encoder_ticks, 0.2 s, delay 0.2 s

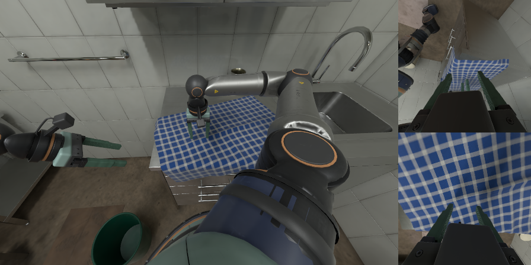R joints 84 78 -86 123 -92 91 -89, 340 -336 963, -2 -3 -100, -72 -69 4, 56. L joints 94 24 -93 88 123 -60 132, 429 -59 1042, -17 -62 -77, 97 -25 -1, 63. Torso joints 378. Head -48 48. Camera 93 -59 1396, 45 -50 -74, -74 -67 0
3005,2937,1064,3449,996,3083,1040,56,3115,2316,991,3052,3443,1369,3547,63,378,1501,2595

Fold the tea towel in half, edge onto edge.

2982,3093,1079,3403,992,3086,1002,62,3120,2252,980,3004,3427,1349,3543,63,378,1501,2595
